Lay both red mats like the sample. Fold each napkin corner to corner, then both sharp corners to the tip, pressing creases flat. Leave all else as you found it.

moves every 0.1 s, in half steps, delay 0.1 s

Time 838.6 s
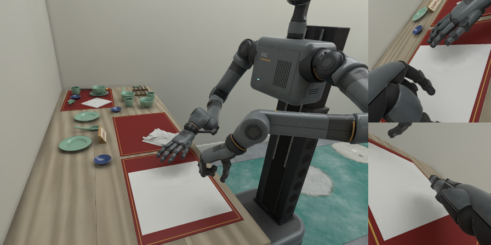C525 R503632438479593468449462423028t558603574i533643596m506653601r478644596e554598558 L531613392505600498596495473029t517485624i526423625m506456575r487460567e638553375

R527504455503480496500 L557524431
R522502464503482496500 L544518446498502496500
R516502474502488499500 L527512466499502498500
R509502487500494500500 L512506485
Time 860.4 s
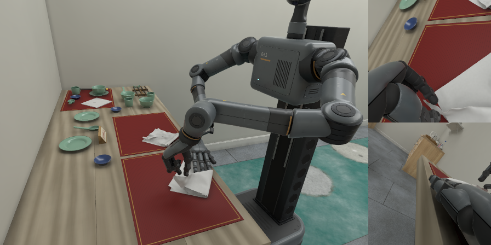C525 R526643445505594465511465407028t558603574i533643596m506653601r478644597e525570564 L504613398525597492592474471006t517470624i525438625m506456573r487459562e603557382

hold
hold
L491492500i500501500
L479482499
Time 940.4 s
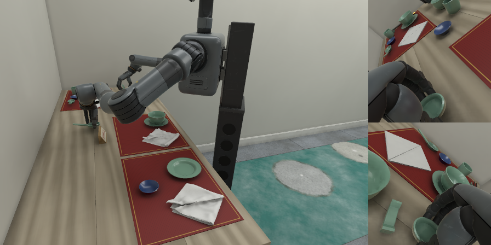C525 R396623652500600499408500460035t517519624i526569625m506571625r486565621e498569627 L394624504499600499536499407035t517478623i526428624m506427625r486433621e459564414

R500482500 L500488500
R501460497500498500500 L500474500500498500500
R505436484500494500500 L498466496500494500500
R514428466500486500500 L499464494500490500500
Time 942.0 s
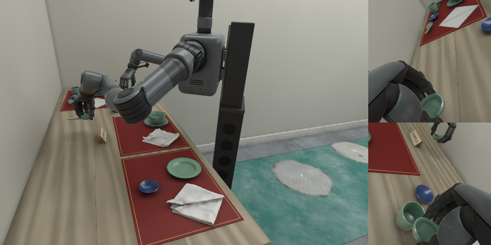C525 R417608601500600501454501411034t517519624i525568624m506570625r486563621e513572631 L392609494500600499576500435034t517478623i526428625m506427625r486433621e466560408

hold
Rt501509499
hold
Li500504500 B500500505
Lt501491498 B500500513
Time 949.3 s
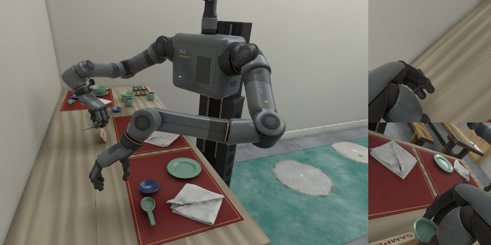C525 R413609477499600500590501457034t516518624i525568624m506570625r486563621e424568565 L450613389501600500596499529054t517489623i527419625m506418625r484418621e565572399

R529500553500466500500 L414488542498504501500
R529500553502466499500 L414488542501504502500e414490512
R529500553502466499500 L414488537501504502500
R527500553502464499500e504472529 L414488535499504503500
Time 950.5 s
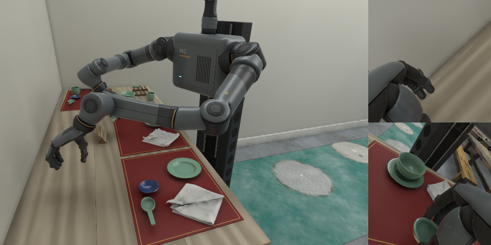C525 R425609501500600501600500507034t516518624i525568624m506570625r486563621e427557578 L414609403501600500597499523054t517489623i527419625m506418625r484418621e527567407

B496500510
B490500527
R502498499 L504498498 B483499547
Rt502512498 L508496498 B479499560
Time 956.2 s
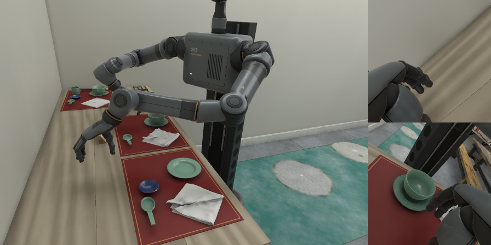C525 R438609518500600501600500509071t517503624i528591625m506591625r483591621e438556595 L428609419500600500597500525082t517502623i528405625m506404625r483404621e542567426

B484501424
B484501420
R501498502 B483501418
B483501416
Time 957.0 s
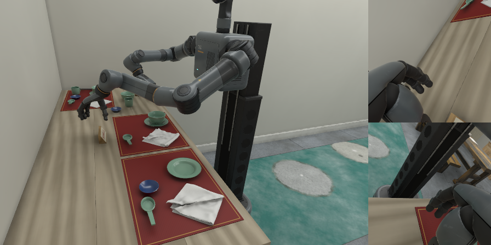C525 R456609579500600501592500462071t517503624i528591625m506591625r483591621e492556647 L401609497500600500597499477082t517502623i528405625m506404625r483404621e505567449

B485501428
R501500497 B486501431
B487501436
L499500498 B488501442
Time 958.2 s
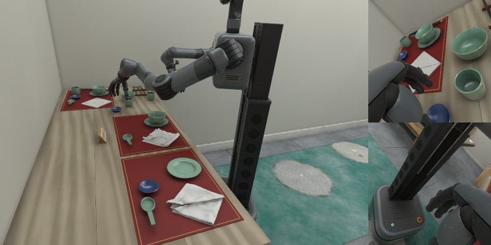C525 R496609622500600501567500426071t517503624i528591625m506591625r483591621e558556668 L411609571500600500578500437082t517502623i528405625m506404625r483404621e484567483

hold
hold
hold
R484500504500508500500 L486504494 B500500500
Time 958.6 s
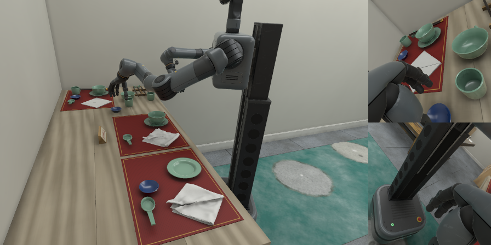C525 R495609621500600501567500426071t517503624i528591625m506591625r483591621e557556668 L411609570500600500578500437082t517502623i528405625m506404625r483404621e484567483

R465500507500516500500 L471510488
R445502510500526500500 L464512487500502500500
R430502513500534500500 L468512489
R423502517500538500500 L481506494
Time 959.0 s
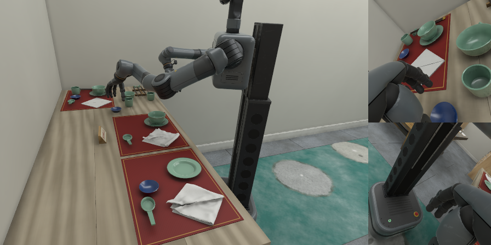C525 R488609623501600501558500419071t517503624i528591625m506591625r483591621e554558667 L406611568500600500578499437082t517502623i528405625m506404625r483404621e483566484

R425502516501536502500 L495502498
R424502514501536502500
R425500516501538502500
R423500517501538502500
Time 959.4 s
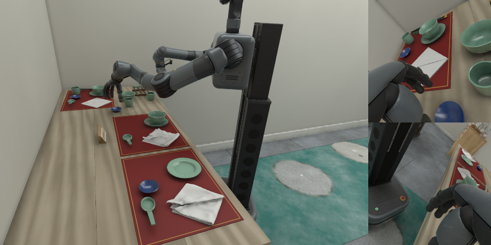C525 R472609626501600500534500406071t517503624i528591625m506591625r483591621e545562664 L403611567500600500577500437082t517502623i528405625m506404625r483404621e483566485

R425502516501536502500
R425502516501536502500
R424502514501538502500
R424500514501538502500
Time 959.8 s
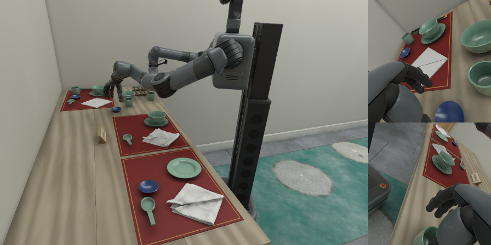C525 R455610629501600500506500400071t517503624i528591625m506591625r483591621e537565661 L403612567500600500577500437082t517502623i528405625m506404625r483404621e483566485

R425502516501538502500
R425502516501536502500
R423502517501536502500
R423502517501538502500
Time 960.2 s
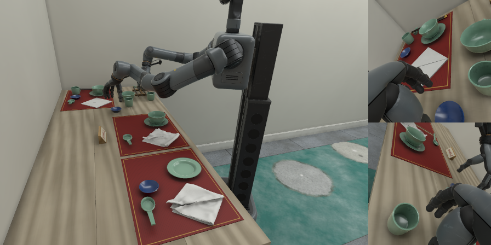C525 R438610632501600500478500402071t517503624i528591625m506591625r483591621e528566657 L404612567500600500577500437082t517502623i528405625m506404625r483404621e483566485

R423500517501538502500
R425500516501536502500
R425502516501536502500
R425502516501538502500
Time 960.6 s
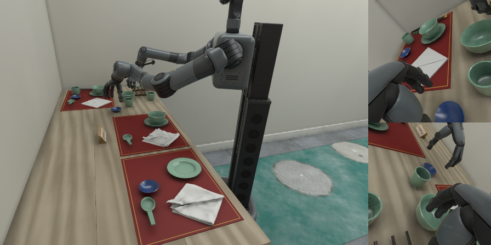C525 R421610635501600500452500412071t517503624i528591625m506591625r483591621e518565651 L403612567500600500577500437082t517502623i528405625m506404625r483404621e483566485

R427502515501536502500
R439500513502530504500
R457500508504522503500
R479500506
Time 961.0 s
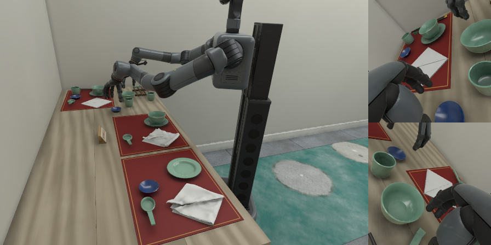C525 R406611637501600499431500428071t517503624i528591625m506591625r483591621e508563645 L403612567500600500577500437082t517502623i528405625m506404625r483404621e483566485

hold
hold
R500500500500500500500
hold
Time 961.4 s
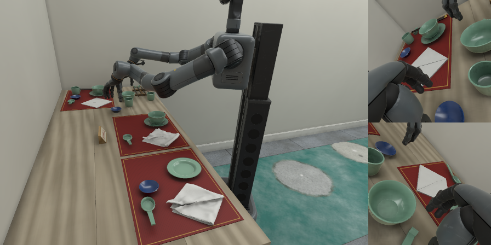C525 R403611638500600500428500431071t517503624i528591625m506591625r483591621e506562643 L404612567500600500577500437082t517502623i528405625m506404625r483404621e483566485

hold
R502514499500502500500 L500514500
R502534499 L500532500
R500560500500502500500 L503558501
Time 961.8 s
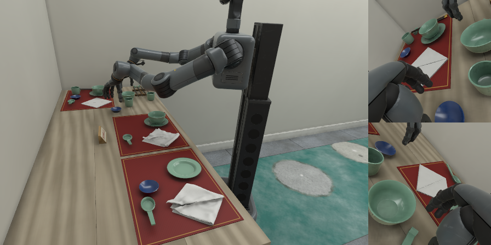C525 R403612638500600500427500431071t517503624i528591625m506591625r483591621e506562643 L403612567500600500577500437082t517502623i528405625m506404625r483404621e483566485

R500574500500504500500t500503500i500496500m500497500r500498500 L500574500t500497500i500503500m500502500r500503500
R500564500i500498500m500500499r500496500 L500566500i500502501m500501500
R502544499t500507500i500496500m500498499 L502544499t500493501i500504501m500502500r500503500
R502520499t500501500i500499500 L502520499t500499500i500500499m500499500
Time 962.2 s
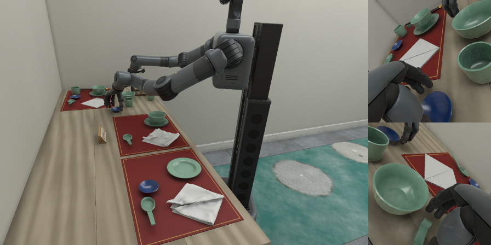C525 R403625638500600500426500433068t517505624i527588625m506590625r484590621e505565639 L404626567501600500577499437078t517500624i528406625m506405625r483406621e485570488

Rt500504500i500496500m500498500 L502506499t500496501i500502500m500501500
Rt500499500i500499500m500498501 Lt500501500i500499500m500502500
Rt500502500i500497500m500497501r500498500 Lt500499500i500501500m500501500r500504500
Rt500505500i499494500m500492500r501492500 Lt500495500i500503500m500501500
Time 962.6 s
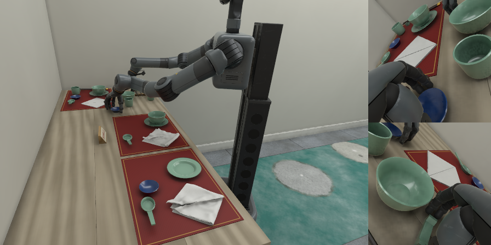C525 R403628638500600500426500433062t517508624i527585625m506588624r484587621e504566638 L404629567500600500577500437074t517497624i528408625m506406625r483408621e486571489

R500500500t500510500m500488500r501489500 Lt500498500m500504500r500505500
Rt500504500i499495500m500494500r500494500 Lt500494500i499508500m500510500r501508500
Rt500504500i500495500m500495500r500495500 Lt500491500i499511500m500512500r501510500
Rt500501500i500499500m500499500r500496500 Li499510500m500512500r500505500
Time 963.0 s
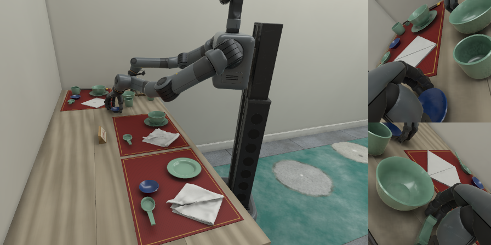C525 R403628638500600500426500433050t517513624i527580625m506579625r485578621e504566638 L404629567500600500577500437063t517493624i527414625m506413625r484415621e486571489

Rt500506500i500498500 Lt500501500i500499500m500500499r500502500
Rt501510499i500497500m500498499 Lt500497500i500500499
Rt501511499i500496500 Lt501492499i500502499m500499499
Rt501511499i500494500m500495499r500498500 Li500504500m500501500
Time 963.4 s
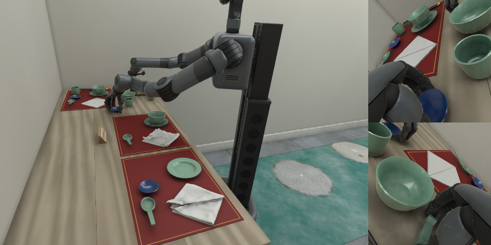C525 R403628638500600500426500433048t517515624i527579625m506579625r485575621e504566638 L404629567500600500577500437058t517491624i527416625m506415624r484419621e486571489

R500498500i499493499m500494499 L500498500t501491499i499507500m500505500r500502500
R500488500 L500488500t500491499i499508500m500507500r500504500
R500478500 L500478500i499509500r500504500
R500474500 L500474500r500503500
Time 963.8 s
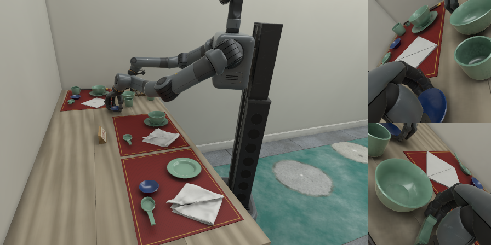C525 R403626638500600500426500433047t517515624i526579625m506579625r485573621e504566638 L404627567500600500577500437054t517488623i527418625m506417624r485422621e486571489

R502476499 L503474501t501490500i500506500
R503486501 L502484499m500504500
L500494500
R500498500
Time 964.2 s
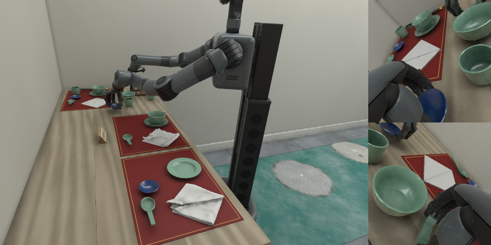C525 R403623638500600500426500433047t517515624i526578625m506579625r485573621e505565640 L404623567500600500577500437054t517489624i527419625m506418625r485424621e485570488

hold
hold
R500500500
R500492500e501494506 L500492500
R499476498e505490513 L500480500
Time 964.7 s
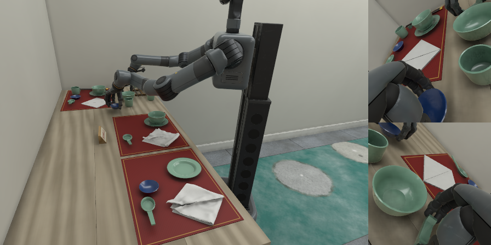C525 R403622638500600500426500433047t517515624i526578625m506579625r485573621e505565640 L404623567500600500577500437054t517489624i527419625m506418625r485424621e485570488

R503456487500496500500 L504466494
R510440466500488500500 L511458481e494488467
R514446439500478500500 L517458467
R517470415500468500500 L521462453
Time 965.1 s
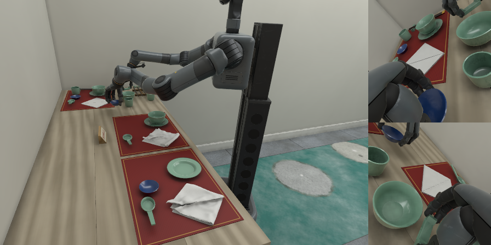C525 R404613633500600500430500429047t517515624i526578625m506579625r485573621e507563643 L405616565500600500577500437054t517489624i527419625m506418625r485424621e484568484

R519492401498464501500 L529474443
R521500400498462501500 L534490434
R523500399500462500500 L536500426
R521498400500462500500 L535504424
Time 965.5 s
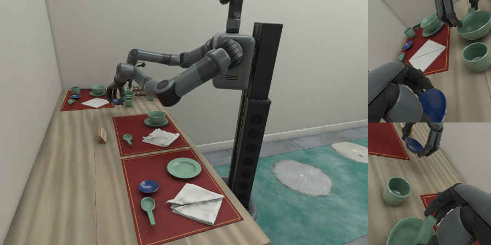C525 R409611613500600500452500412047t517515624i526578625m506579625r485573621e507565642 L412611552500600500577500437054t517489624i527419625m506418625r485424621e488569470

R521498400499464498500 L534506422
R521498400499464498500 L533508423
R522500401500462500500 L533510425
R521500400500462500500 L533510425
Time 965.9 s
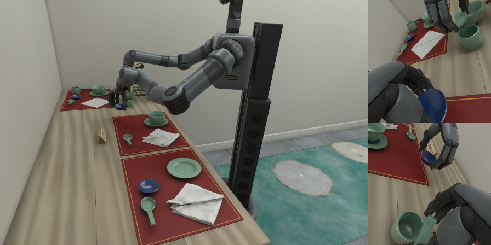C525 R414611591500600500478500402047t517515624i526578625m506579625r485573621e503567635 L419613535500600500577500437054t517489624i527419625m506418625r485424621e496571454

R522500401500464500500 L534510426
R521498400500464500500 L536512426
R521498400497462499500 L539512426e551478438
R521500400497462499500 L542510429
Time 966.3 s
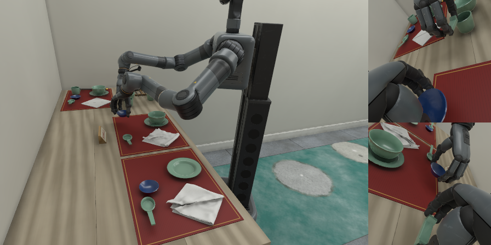C525 R419610569500600501506501400047t517515624i526578625m506579625r485573621e498567626 L428615519500600500577500437054t517489624i527419625m506418625r485424621e507570441

R523504403500464500500 L541514434
R521512404500466500500 L539526440
R516536425500472500500 L533534450
R508568458500484500500 L525538460
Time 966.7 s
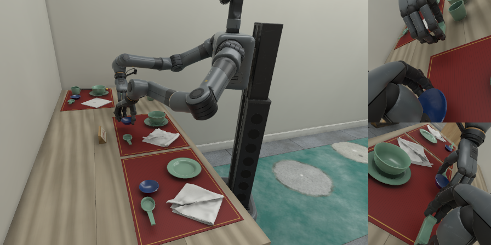C525 R424613549500600500532500405047t517515624i526578625m506579625r485573621e492565612 L436620506500600500577500436054t517489624i527419625m506418625r485424621e519565430

R504576487 L515538477
R502558499 L505534493
R501534502t500506500i500497500m500498500 L503524501t501494500i500503500m500502499
Rt499500500i500499500m500499500 L500510500t500499500i500501500m500501500
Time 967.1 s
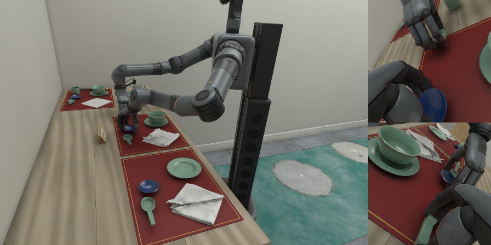C525 R425626545500600500537500407047t517515624i526578625m506579625r485573621e491567604 L439627501500600500577500436054t517489624i527419625m506418625r485424621e524565427

R500502500t500499500i500501500m500501500r500501500 Lt500501500i500499500m500499500r500499500
Rt500499500i500502500m500502500r500502500 Lt500502500i500498500m500498500r500498500
Rt501498500i500503500m500503500r500503500 Lt500502500i500498500m500497500r500497500
Rt501497500i500503500m500503500r500504500 Lt500502500i500497500m500497500r500496500
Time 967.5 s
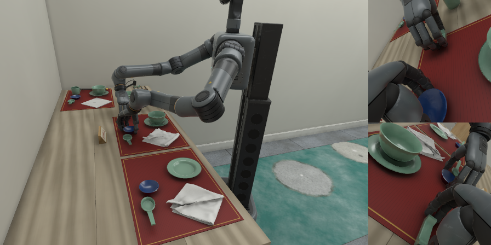C525 R425627545500600500536500407051t516513624i527580625m506580625r485574621e491568603 L439628501500600499577500436059t517492624i527417625m506416625r485423621e524566428

Rt500492500i501508500m500507500r499512500 Lt500508500i501492500m500492500r499487500
Rt500494500i501506500r499513500 Lt500509500i501491500m500491500r499485500
Lt500507500
hold
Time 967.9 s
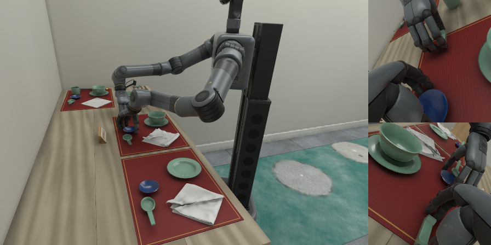C525 R425627545500600500536500407064t517506624i527587625m506587625r484586622e491567603 L439628501500600499577500436075t517499624i528408625m506408625r483409621e524566428

hold
hold
R500484500e496492511 L500482500
R503466505t500497500i500504500m500504500r500503500 L498464505
R509448527500508500500t500494500i501506500m500507500r499506500 L488450529500496500500
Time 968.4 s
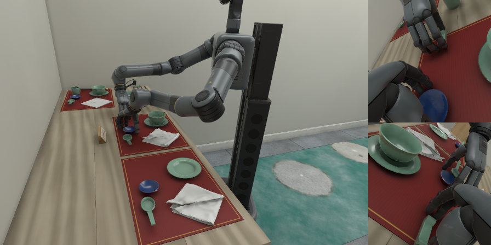C525 R425626545500600500536500407065t517505624i527587625m506587625r484588621e491567604 L439627501500600499577500436078t516501624i528407625m506406625r483406621e524565427

R519440551500516500500m500506500 L475446557500494500500
R529446575500524500500 L463458582500492500500
R535460590500528500500 L460474597500490500500
R537474595499530498500 L463482604500490500500
